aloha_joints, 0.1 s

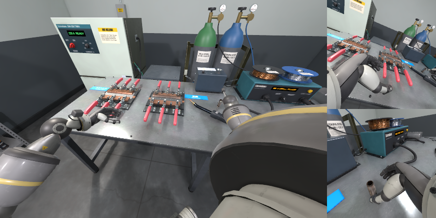R joints 17 41 36 68 -4 -49 101, 459 -785 67, 65 -31 -69, -42 -91 0, 58, tips 13 4 105, 17 75 105, 4 74 105, -11 74 102, -23 76 92. L joints 59 23 -50 92 -100 45 -141, 603 -90 196, -33 -82 -47, -93 38 0, 50, tips 13 -8 105, 18 -71 105, 3 -71 105, -10 -71 102, -23 -73 92. Torso joints 232. Head -36 40. Camera 192 -49 542, 62 -45 -64, -58 -81 0
[1.023, 0.402, -0.865, 1.605, -1.738, 0.783, -2.458, 0.62, 0.013, -0.008, 0.105, 0.018, -0.071, 0.105, 0.003, -0.071, 0.105, -0.010, -0.071, 0.102, -0.023, -0.073, 0.092, 0.289, 0.712, 0.626, 1.188, -0.063, -0.863, 1.760, 0.72, 0.013, 0.004, 0.105, 0.017, 0.075, 0.105, 0.004, 0.074, 0.105, -0.011, 0.074, 0.102, -0.023, 0.076, 0.092, 0.232, -0.621, 0.699]

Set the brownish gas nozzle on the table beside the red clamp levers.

[1.023, 0.401, -0.865, 1.605, -1.737, 0.783, -2.459, 0.63, 0.013, -0.008, 0.105, 0.018, -0.071, 0.106, 0.003, -0.071, 0.105, -0.010, -0.071, 0.102, -0.023, -0.073, 0.092, 0.334, 0.716, 0.600, 1.120, -0.085, -0.827, 1.769, 0.56, 0.013, 0.010, 0.104, 0.017, 0.065, 0.105, 0.004, 0.064, 0.105, -0.011, 0.066, 0.102, -0.023, 0.071, 0.091, 0.232, -0.622, 0.699]
